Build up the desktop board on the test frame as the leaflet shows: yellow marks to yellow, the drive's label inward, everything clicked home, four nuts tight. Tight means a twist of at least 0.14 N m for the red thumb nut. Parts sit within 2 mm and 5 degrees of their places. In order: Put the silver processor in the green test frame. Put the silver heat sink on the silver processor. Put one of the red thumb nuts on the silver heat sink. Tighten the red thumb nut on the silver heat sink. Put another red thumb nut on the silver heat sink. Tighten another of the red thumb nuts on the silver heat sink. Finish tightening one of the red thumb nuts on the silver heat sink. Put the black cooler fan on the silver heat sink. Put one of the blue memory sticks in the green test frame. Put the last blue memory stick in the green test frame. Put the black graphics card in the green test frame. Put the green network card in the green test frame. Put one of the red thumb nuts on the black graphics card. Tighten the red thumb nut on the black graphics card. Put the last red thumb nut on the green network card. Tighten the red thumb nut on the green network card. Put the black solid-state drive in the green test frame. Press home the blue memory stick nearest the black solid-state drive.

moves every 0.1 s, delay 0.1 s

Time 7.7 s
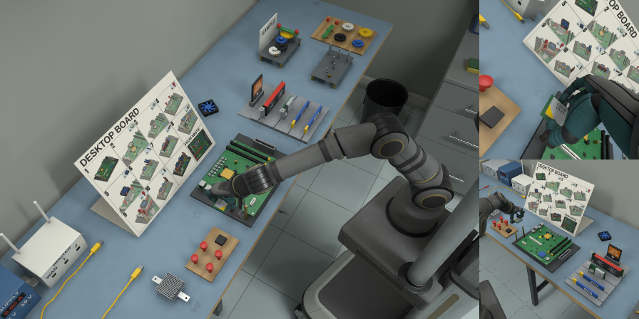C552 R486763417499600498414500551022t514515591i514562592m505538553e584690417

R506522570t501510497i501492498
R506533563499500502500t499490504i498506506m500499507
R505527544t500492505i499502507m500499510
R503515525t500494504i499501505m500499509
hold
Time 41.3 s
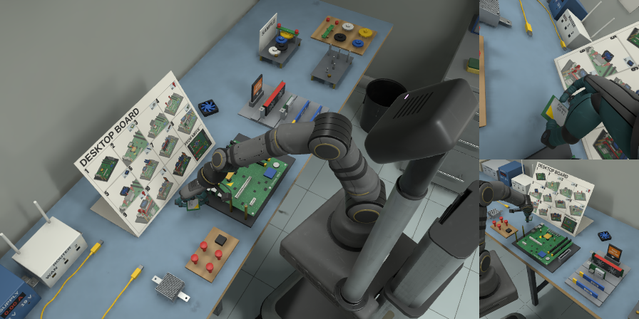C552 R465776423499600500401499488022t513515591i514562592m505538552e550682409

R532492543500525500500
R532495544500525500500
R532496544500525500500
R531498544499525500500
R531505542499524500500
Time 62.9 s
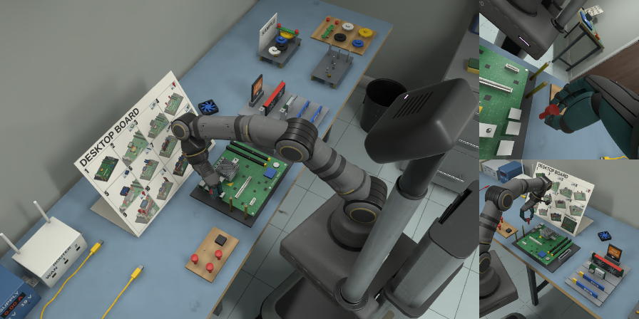C552 R479764429500600499554499416014t513525604i520553605m505551606e533698419

R509508547500488500500e492519515
R506507531500492500500
Rt500510497i500496499m500495498
R502502507
hold
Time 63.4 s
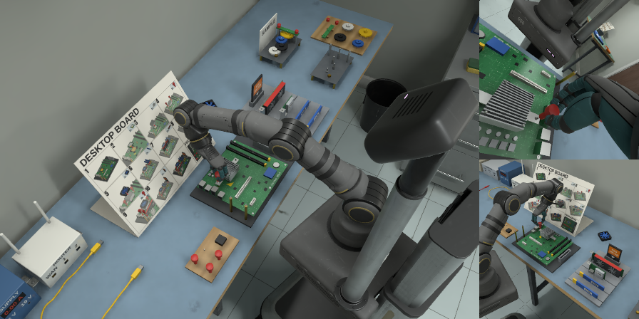C552 R482767443500600499565499424014t513525604i520553605m505551606e530705425

hold
hold
R500501500
R500503499
R500505499
R500506500
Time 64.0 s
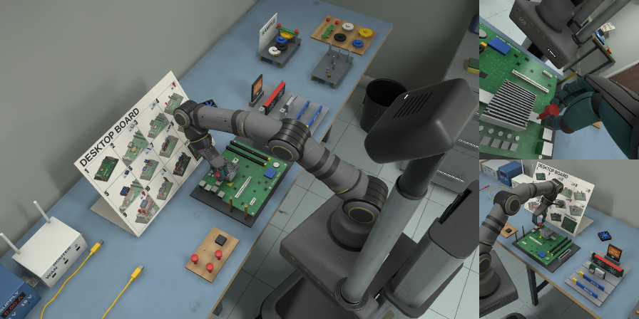C552 R482768443500600500565500424014t513525604i520553605m506551606e530705425

R501506501
R501505502
R501503502
hold
hold
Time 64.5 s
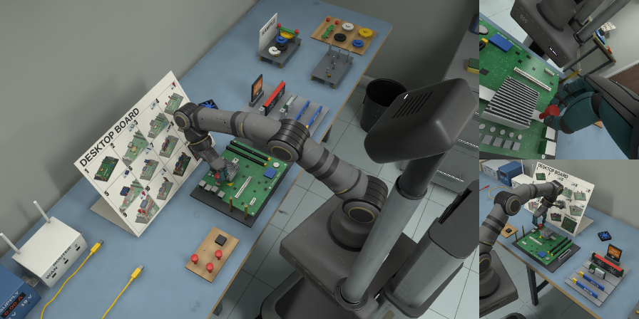C552 R482770443500600499565499424014t512524604i520552605m506551606e529706425

R501500502500501500500t501512497m499494498
R500500503500506500500t502513497
R500500503500525500500t502513496
R501500502501547500500
R501500502500564500500t502511497i499495499m500493497
R501499501500574500500
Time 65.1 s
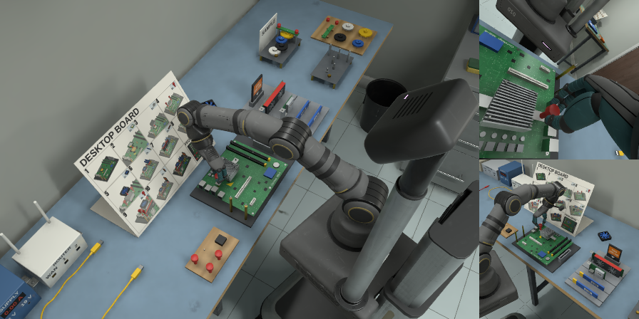C552 R482770444500600500549500413014t512526604i520553605m505551606e531704426

R501499501500578500500e536458488
R501499501500579500500
R501499501500580501500
R501499501500580501500
R501499501499579501500
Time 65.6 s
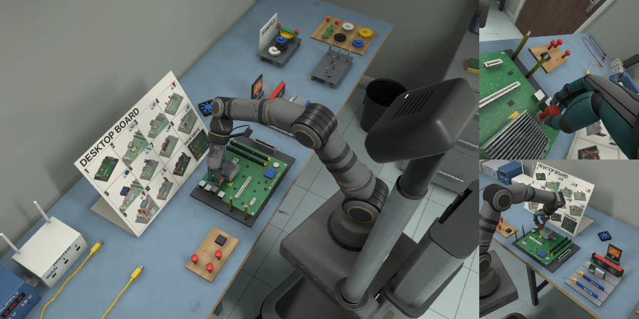C552 R482770444500600501454501411014t513525605i520552605m505550605e544689422

R501500501499578500500m500495498
R502500501499574500500
R502500501500570500500
R502500500501562500500e521491473
R501500500501554501500
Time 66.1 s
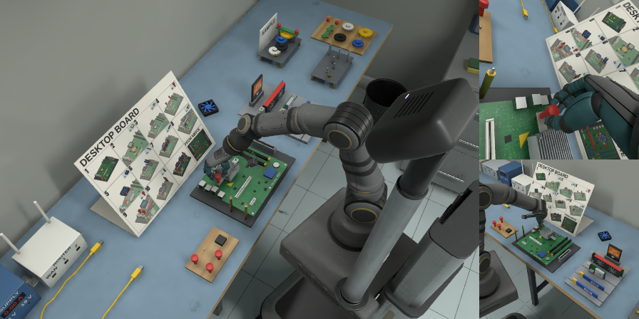C552 R482770444501600500400501493014t513525605i520552605m505551606e560678412

R500500500501546502500
R499500500500542502500
R499501500500546501500e478513441
R499500500501555500500
R499498501502564500500
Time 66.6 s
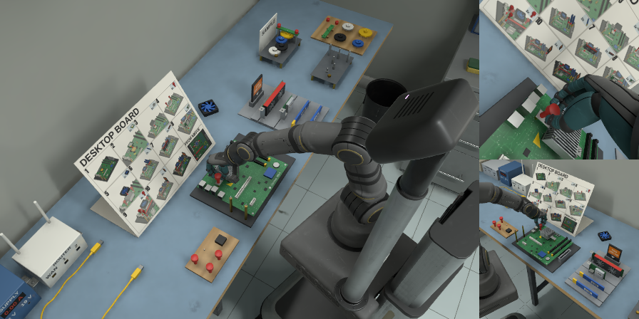C552 R482770444501600498417502556014t513526604i520553605m505551606e560678399

R498496500503571500500e455562411
R498496500504575501500e452571432
R498497500503578500500e449571459
R498497500503579500500
R498498501502579499500
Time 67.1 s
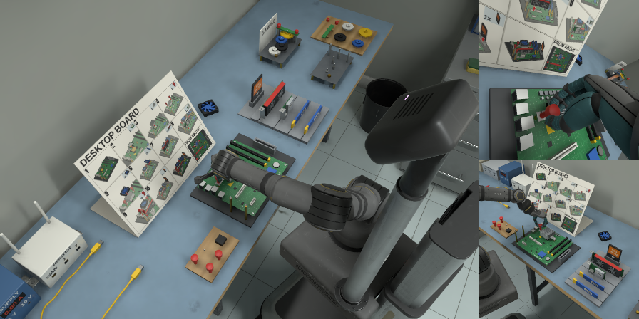C552 R482770444500600498493502600014t512525605i520552605m505550606e543699370

R499499501501579499500
R499499501501578499500t505512497
R499499501500568498500
R499498501500546498500
R500498502t507511497m500493497
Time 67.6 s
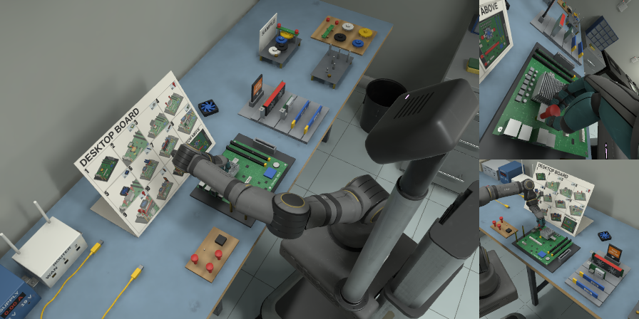C552 R482770444499600500582501557014t510525604i520552605m505551606e525716379

R500498502
hold
hold
hold
R500499502500499500500t503506499i499497499m500496499
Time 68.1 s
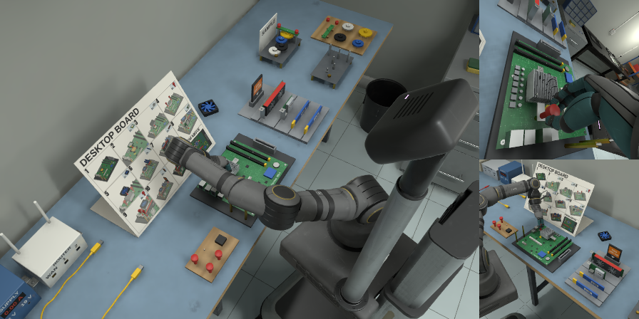C552 R482770444500600500592500539014t511525605i520553605m505551606e522718385

R500499502500495500500t500501500i500499500m500499500
R499499503500475500500t500499500i500501500m500501500e510496479
R499499502500453500500t500499500i500502500m500502500
R499499501500435500500t501498500i500503500m500502500
R501499500501426499500t501498500i500504500m500502499
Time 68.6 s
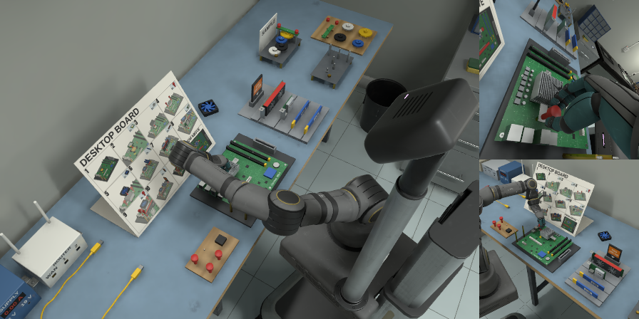C552 R482770444499600500578501562018t511523605i520554605m505554607e524717380

R501499500501422499500t501496500i500504500m500506499
R502499500501421499500t501498500m500505499
R501500500501421499500m500503499
R502501500501421500500
R501502499501423500500
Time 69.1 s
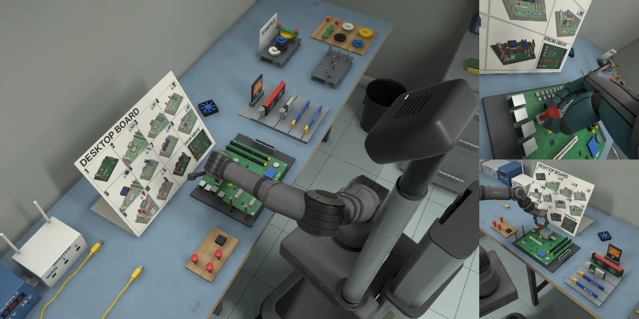C552 R482770444500600499488501599026t512520605i520558605m505559605e542700370

R502503499500426500500
R500501499501437501500
R499497499501449502500
R498493500501459503500
R499492501501465502500
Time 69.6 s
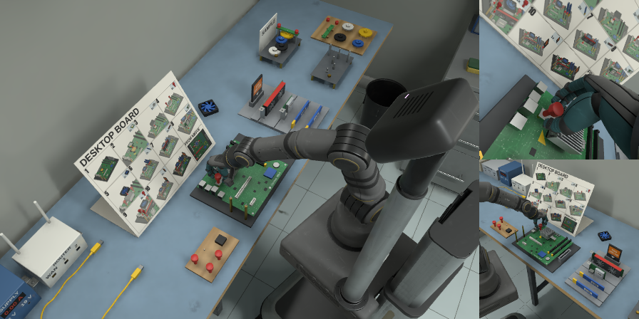C552 R482772444502600499417502556026t512520605i520558605m505559605e558679398

R499493502501467502500
R499494501500463501500
R499496501500455501500
R498497501499447502500e486507520
R498497501499438502500
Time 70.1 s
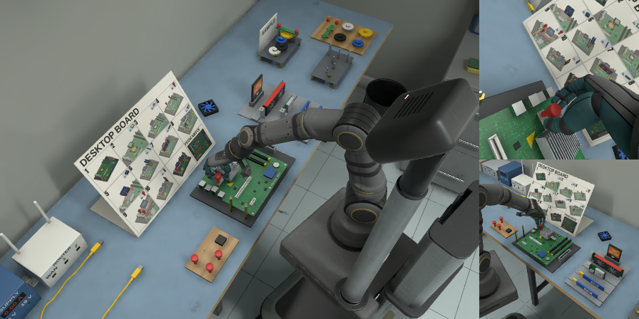C552 R483770444502600501400502509026t512520605i520558605m505559605e563677411

R498498501499430502500
R499498501499425502500
R501499501499422501500
R502500501499421500500
R502501502499421499500
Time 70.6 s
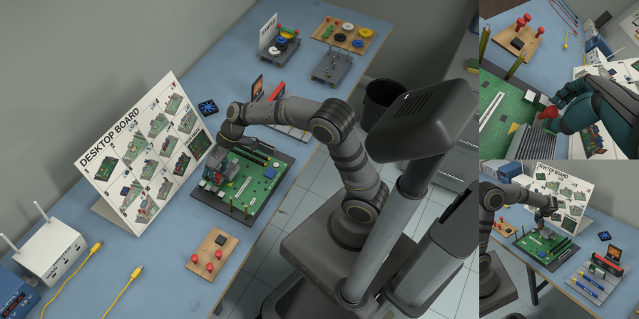C552 R481770444499600501433500425026t512520605i520558605m505559605e552684421

R502501502499421499500
R502501502500422499500
R502500502500422499500e462542505
R501500501500426499500t500505500i500497500m500498500
R501500501500446499500t500507500i500495500m500495500
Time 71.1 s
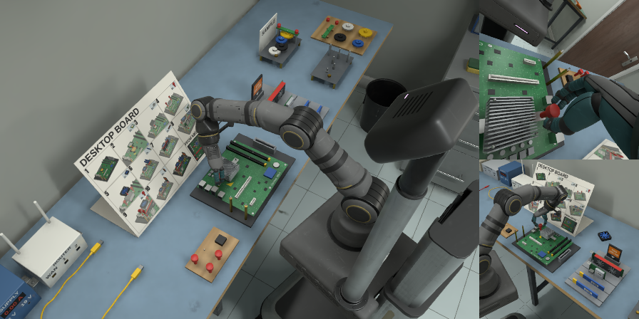C552 R482770444499600500532500405026t512520605i520558605m505559605e537699430

Ri500494500
R501499501t500506499i500494500m500495500
Rt500501499i500499499m500498500
Rt501506498i499498499
R500500500500504500500t501510497i499496498m500497498
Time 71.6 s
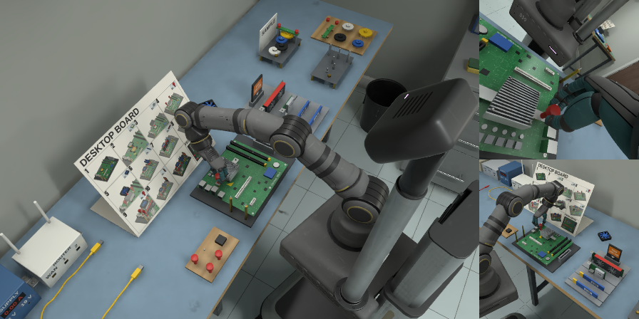C552 R482770444500600499564500423016t512525605i520554606m505554606e531706428

R501500500500524500500t501513497i499494499m500496498
R501499500500546500500t501512497
R501499500500564500500
R501499500500573500500e533462495
R500499500499577500500i499495498
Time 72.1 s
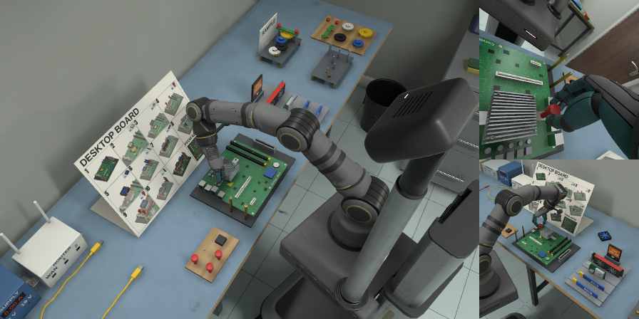C552 R482770444499600500523501403014t512527605i520553606m505554605e535701429

R500499500499579500500
R500499500499579500500
R500499500499579500500
R500499500500578500500
R500499500500577500500
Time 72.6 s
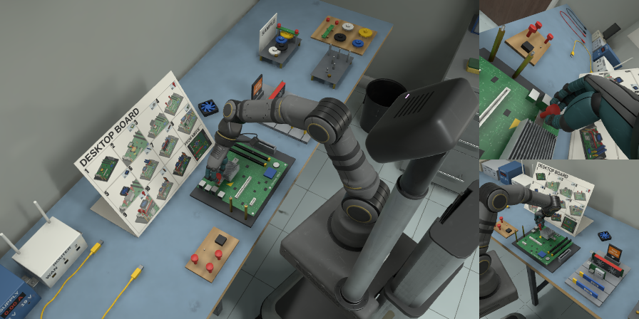C552 R482770444500600500427500431014t512526605i521553605m505553605e550686423

R500499501500572501500
R500499501500566500500
R500499501501559500500e517491472
R499499501501550501500
R499499501501543502500
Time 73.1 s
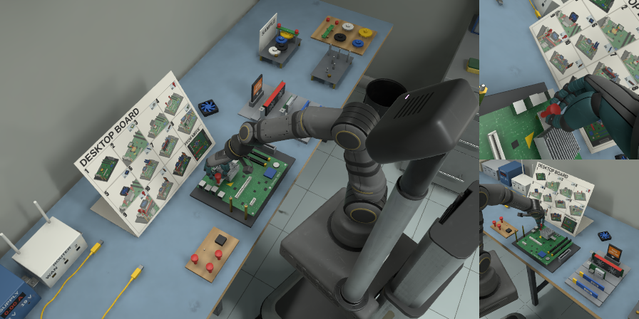C552 R482770444502600500401502515014t512527605i521554605m505554605e562678412

R498500501500538502500
R498500501500538501500
R499500502501546500500
R499499502502556500500
R498497502503566500500e457549407
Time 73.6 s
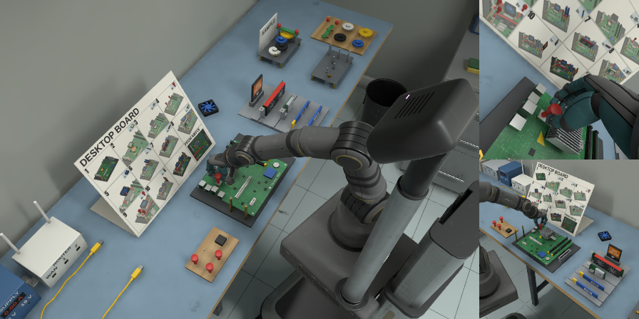C552 R482771444501600498424502565014t512527605i521553605m505554604e560678399

R498496502503573501500
R498497502503576501500
R499498502502578500500
R499499502502578500500t503513496
R500500501501579499500i499497499
